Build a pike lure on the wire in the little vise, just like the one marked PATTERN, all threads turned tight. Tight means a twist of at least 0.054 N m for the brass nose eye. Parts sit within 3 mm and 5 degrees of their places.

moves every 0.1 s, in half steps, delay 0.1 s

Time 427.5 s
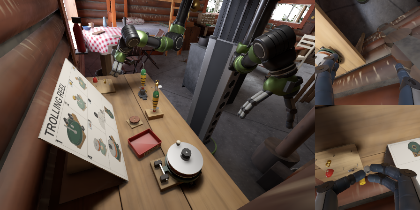C536 R449584431466588467541482411006t500488629i512513631m488507630e532550496 L596571338492596474597501474126t500575645i512426647m488426647e613553430

R609412505500440500500
R607412504500440500500
R607412504500440500500
R605414503500444500500
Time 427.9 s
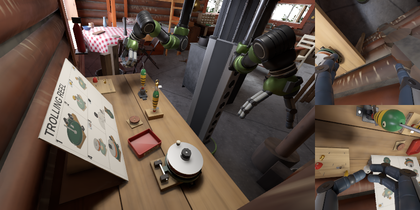C536 R467570431479588458569483429006t500488629i512513631m488507630e540553504 L596571338492596474597501474126t500575645i512426647m488426647e613553430

R599436503499452499500
R589460505499464499500
R569486502499476499500
R547502502
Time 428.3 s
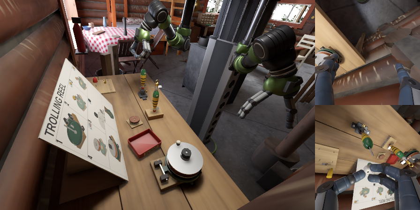C536 R481562432489588454582483446006t500488629i512513631m488507630e544553507 L596571338492596474597501474126t500575645i512426647m488426647e613553430

R527506502t500501500
hold
R504500501
hold
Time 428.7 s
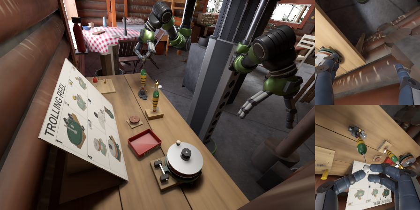C536 R485562432491588454584482449006t500487629i512513631m488507630e546554511 L596571338492596474597501474126t500575645i512426647m488426647e612553430

hold
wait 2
R501502501
R501506501
R501508501
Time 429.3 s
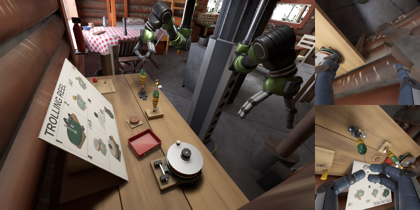C536 R485562431491588454584482449006t500487629i512513631m488507630e546554511 L596571338492596474597501474126t500575645i512426647m488426647e612553430

R500510503
R500512503500500503500
R500512503
R501512501
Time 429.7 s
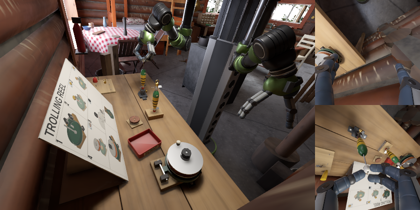C536 R485564432490588454584483449006t500487629i512513631m488507630e547554511 L596571338492596474597501474126t500575645i512426647m488426647e612553430

R501512501
R501512501
R501512501
R501508501
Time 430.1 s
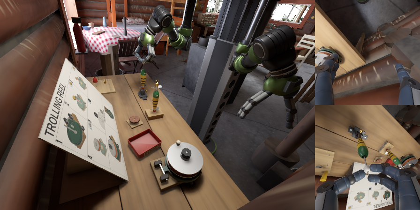C536 R485567431490588454584483449006t500487629i512513631m488507630e548554513 L596571338492596474597501474126t500575645i512426647m488426647e612553430

hold
hold
hold
R500506503
R500514503
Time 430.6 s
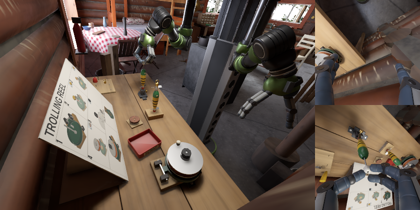C536 R485568431490588454584483449006t500487629i512513631m488507630e548554513 L596571338492596474597501474126t500575645i512426647m488426647e612553430

R500526503
R503530503
R503530503
R501522501
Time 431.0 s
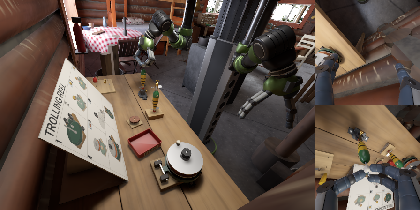C536 R485572432490588454584483449006t500487629i512513631m488507630e549554515 L596571338492596474597501474126t500575645i512426647m488426647e612553430

R501514501
hold
hold
hold
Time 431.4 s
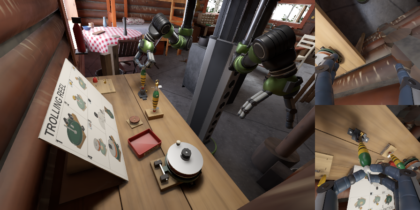C536 R485574431490588454584483449006t500487629i512513631m488507630e550554516 L596571338492596474597501474126t500575645i512426647m488426647e612553430

Ri500498500
Rt500501500i500499500
Rt500499500i500501500m500501500
Rt500497500i500502500m500503500
Rt500496500i500504500m500504500
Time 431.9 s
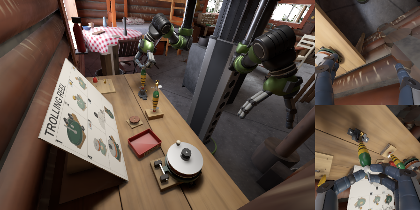C536 R485574431490588454584483449008t500486630i512514631m488508630e550554516 L596571338492596474597501474126t500575645i512426647m488426647e612553430

Rt500495500i500505500m500505500
Rt500494500i500506500m500510501
Ri500504500m500509501
hold
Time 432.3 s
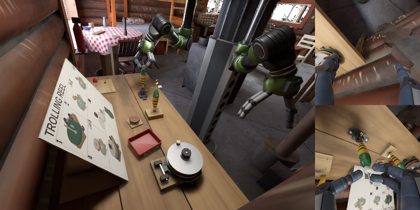C536 R485574431490588454584483449019t500481630i512519631m488514630e550554516 L596571338492596474597501474126t500575645i512426647m488426647e612553430

Rm500504500
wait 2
R501496501
R501488501
R500476503
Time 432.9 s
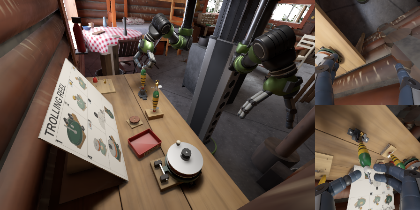C536 R485574431490588454584483449024t500479630i512520631m488520630e550554515 L596571338492596474597501474126t500575645i512426647m488426647e612553430

R499454504
R494436508
R474428528
R450434549
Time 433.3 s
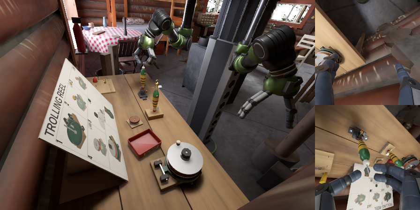C536 R485566432490588454584483449024t500479630i512520631m488520630e548554512 L596571338492596474597501474126t500575645i512426647m488426647e612553430

R420456565499498499500
R402482566500496500500
R392518547500492500500
R388548523500488500500
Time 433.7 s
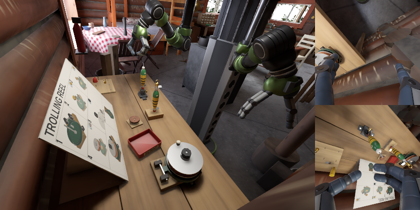C536 R474560440491588453585482450024t500479630i512520631m488520630e545553510 L596571338492596474597501474126t500575645i512426647m488426647e612553430

R391570501500484500500
R393582488501484501500
R395586482501484501500
R397588481500484503500
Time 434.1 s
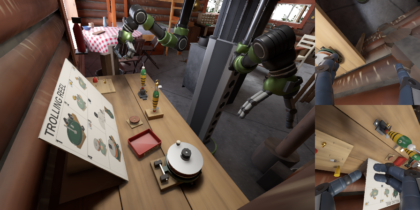C536 R453571442496588453589482458024t500479630i512520631m488520630e535552505 L596571338492596474597501474126t500575645i512426647m488426647e612553430

R398588480499482501500
R398588480499482501500
R397588478500482503500
R395588480500484503500
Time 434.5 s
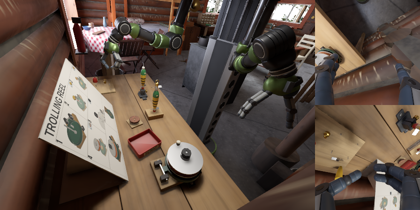C536 R438584439501588453592481467024t500479630i512520631m488520630e527550501 L596571338492596474596501474126t500575645i512426647m488426647e612553430

R397588478500484503500
R401586480501484501500
R412578482501486501500
R427566488500490503500
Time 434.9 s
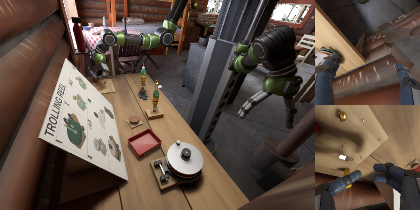C536 R418601435506588453596482477024t500479630i512520631m488520630e507542494 L596571338492596474597501474126t500575645i512426647m488426647e613553430

R448548493499494501500
R468532496
R483516497
hold
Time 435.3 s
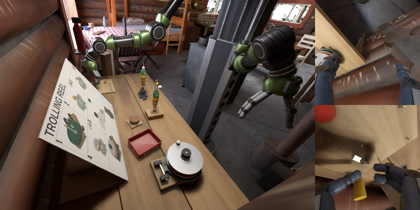C536 R409609433508588453596481481024t500479630i512520631m488520630e498535491 L596571338492596474597501474126t500575645i512426647m488426647e613553430

R500502500
R503500500
hold
hold
hold
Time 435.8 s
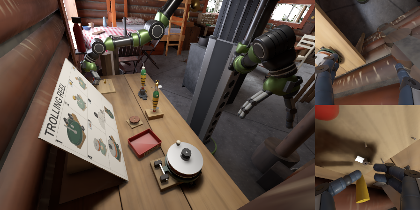C536 R408610433507588453596482481024t500479630i512520631m488520630e498535491 L596571338492596474597501474126t500575645i512426647m488426647e613553430

R501504501t500502499i500498499m500499500
R503510503501500501500t500503498i500497498m500498499
R503518503t500501499i500499499m500499499
R503522503t500502499i500498499m500498499
R501520501i500499500
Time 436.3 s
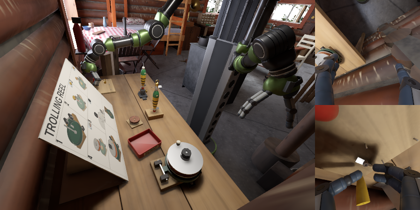C536 R409612433507588454597482481021t500481628i512518630m488519630e497535490 L596571338492596474597501474126t500575645i512426647m488426647e613553430

R501516501m500499500
Rt500499501i500501501m500500501
Ri500501501
hold
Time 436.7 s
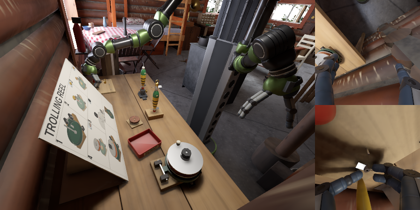C536 R409615433507589454597483481020t500482628i512518630m488518630e496534490 L596571338492596474597501474126t500575645i512426647m488426647e613553430

hold
Rt500504500i500495500m500495500
R501500501
Rt500504500i500495500m500495500
R501500501t500504500i500495500m500495500
R501500501t500504500i500495500m500495500
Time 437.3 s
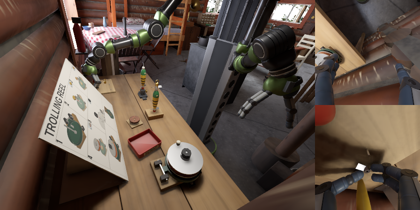C536 R408615433507589454597483481012t500485629i512514630m488514630e496534490 L596571338492596474597501474126t500575645i512426647m488426647e613553430

Rt500504500i500495500m500495500
R501500501t500499500i500499500m500495500
Rm500495500
R501502501t500501500m500500499
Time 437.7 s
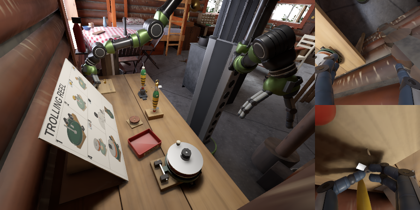C536 R408615433507589454597483481006t500487629i512511631m488508631e496534490 L596571338492596474597501474126t500575645i512426647m488426647e613553430

Rt500504499i500498499m500500499
Ri500497499
R503500503
R503492503
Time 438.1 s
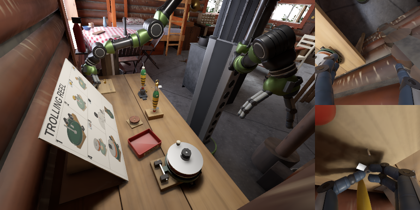C536 R408615433507589454597483481005t500488629i512512630m488507630e496533490 L596571338492596474597501474126t500575645i512426647m488426647e613553430

R504478501
R513458501m500499500
R525438500499502501500
R555426499499506501500
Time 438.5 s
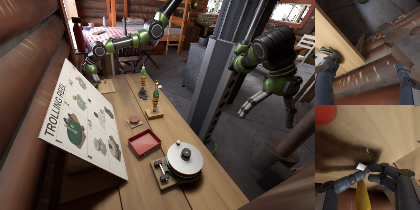C536 R409613433507589454597483481004t500488629i512511631m488507630e498535490 L596571338492596474597501474126t500575645i512426647m488426647e613553430

R582420498500510500500
R603418496499514499500
R612418496499516499500
R616418498499516499500
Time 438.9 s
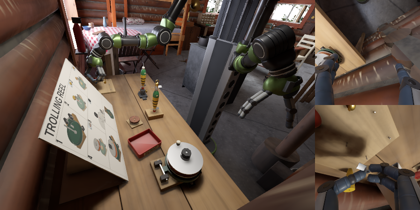C536 R422598433503588454595483475004t500488629i512511631m488506630e516546496 L596571338492596474597501474126t500575645i512426647m488426647e613553430

R616418498499516499500
R616418498500514497500
R615418496500514497500
R615418496501514499500
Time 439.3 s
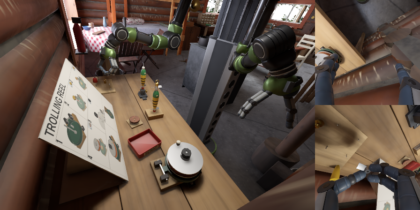C536 R441585433499588453593483466004t500488629i512511631m488506630e530551501 L596571338492596474597501474126t500575645i512426647m488426647e613553430

R615418496500516500500
R615418496500516500500
R615418496499514499500
R613420498500514497500
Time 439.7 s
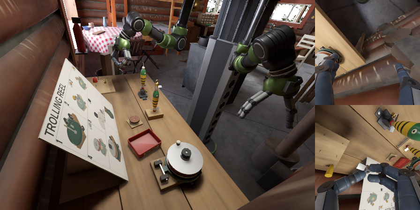C536 R460571432494588454589484458004t500488629i512511631m488506630e539553505 L596571338492596474597501474126t500575645i512426647m488426647e613553430

R610424498500514497500
R605444498500512497500
R593468498499508499500
R571492498
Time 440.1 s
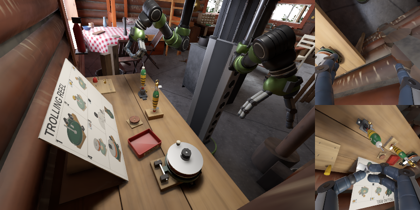C536 R478560432491588454585483451004t500488629i512511631m488506630e544553507 L596571338492596474597501474126t500575645i512426647m488426647e613553430

R548504500500502497500
R525506500
hold
hold
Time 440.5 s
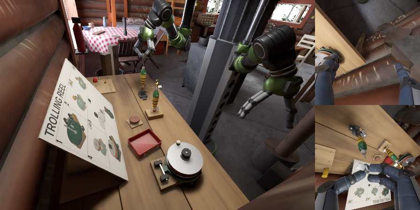C536 R485560432491588454584483449004t500488629i512511631m488506630e546553509 L596571338492596474597501474126t500575645i512426647m488426647e612553430

hold
hold
hold
hold
R501506501
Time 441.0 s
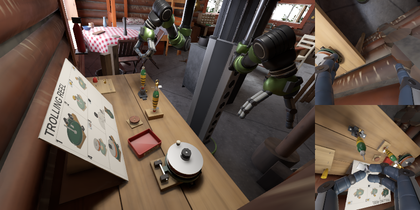C536 R486560432491588454584482449004t500488629i512511631m488506630e546553509 L596571338492596474597501474126t500575645i512426647m488426647e612553430

R501512501499500499500
R501520501499500496500
R500522503
R500522503500500497500
